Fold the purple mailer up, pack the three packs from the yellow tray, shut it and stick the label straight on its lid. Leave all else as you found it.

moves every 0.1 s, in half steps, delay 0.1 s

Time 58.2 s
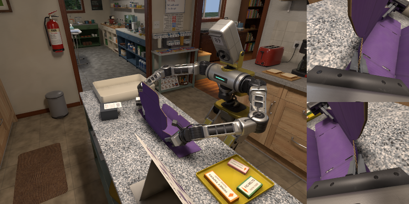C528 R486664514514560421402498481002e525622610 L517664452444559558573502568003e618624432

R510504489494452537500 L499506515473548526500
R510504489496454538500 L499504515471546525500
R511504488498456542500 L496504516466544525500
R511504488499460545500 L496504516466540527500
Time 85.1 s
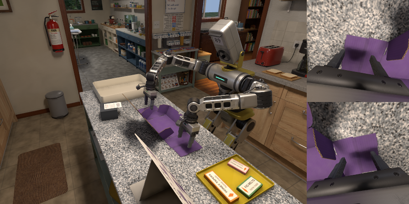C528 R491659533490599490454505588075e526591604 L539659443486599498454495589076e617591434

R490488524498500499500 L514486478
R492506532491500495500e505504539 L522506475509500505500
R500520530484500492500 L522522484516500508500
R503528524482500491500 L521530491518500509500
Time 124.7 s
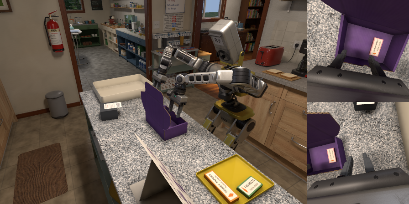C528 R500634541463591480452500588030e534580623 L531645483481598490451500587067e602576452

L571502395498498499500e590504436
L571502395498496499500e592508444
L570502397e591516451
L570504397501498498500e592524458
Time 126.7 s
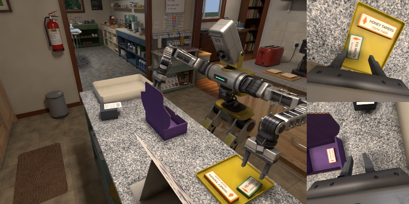C528 R500634541463591480453500588030e534580623 L599651384483598488444500583067e670603427

L500500500
hold
L503512499497498496500
L509532496489498492500
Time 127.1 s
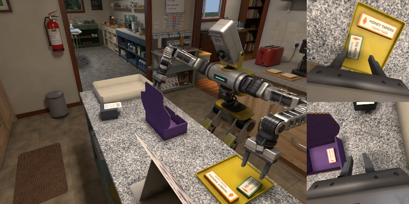C528 R500634541463591480453500588030e534580623 L599651384483598488444501583067e670603427

L513548493485500490500
L513554493487500491500
L509548496490498493500
L505538498
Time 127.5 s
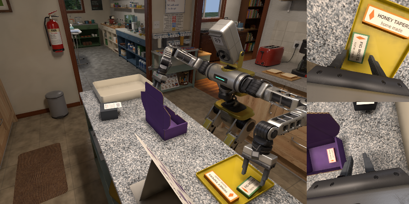C528 R500634541463591480453500588030e534580623 L601663382491597477443513581067e671605427

L500526500
L500518500
L499510502
L497506505
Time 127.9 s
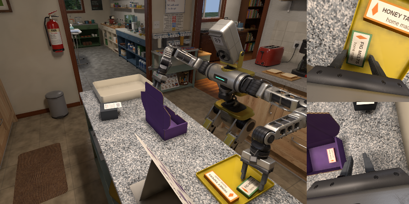C528 R500634541463591480453500588030e534580623 L601667382491597477443514581067e671606427

L495502509
L493502510
L495502506504500505500
L498504504511500508500
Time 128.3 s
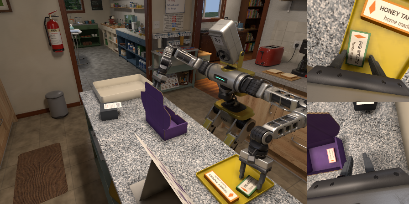C528 R500634541463591480453500588030e534580623 L600668384490597478443512581067e670606427

L500506500515500510500
L500506500513500509500
L500502500510500507500
L500500500
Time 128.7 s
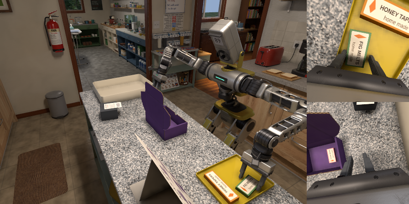C528 R500634541463591480453500588030e534580623 L600669384483598488443500582067e671606427

hold
hold
L500500500500500500482
hold
hold
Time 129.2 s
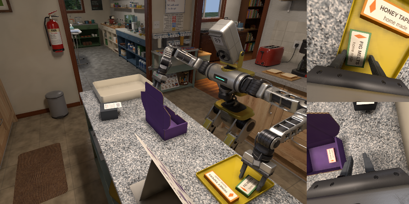C528 R500634541463591480453500588030e534580623 L600669384483598488443500582056e671606427

hold
L500500500500500500491
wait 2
L500472500
L495442504
L482420522
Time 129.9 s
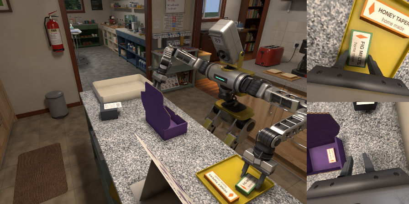C528 R500634541463591480453500588030e534580623 L600663385483598488443500582055e672606427

L467412541500502500500
L453418559
L444434572501502498500
L434456583500504500500
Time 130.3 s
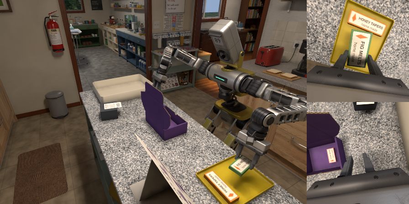C528 R500634541463591480453500588030e534580623 L590645397483598488444500583055e667601426

L429474589e457466496
L430488592500502500500
L430494592502504501500
L428498591502504501500
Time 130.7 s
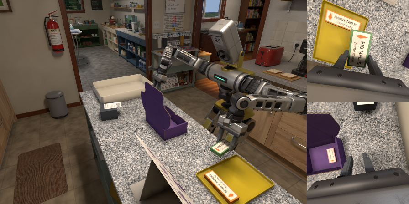C528 R500634541463591480453500588030e534580623 L575642417482598488446500584055e656594426

L427496593
L429496594500504500500e422464511
L429498594e418464518
L428496591502504501500
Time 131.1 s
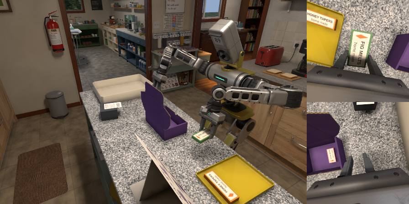C528 R500634541463591480453500588030e534580623 L559641437483598489448500585055e639587428

L428498591
L427496593500504500500
L429496594
L429496594499504502500e415482550
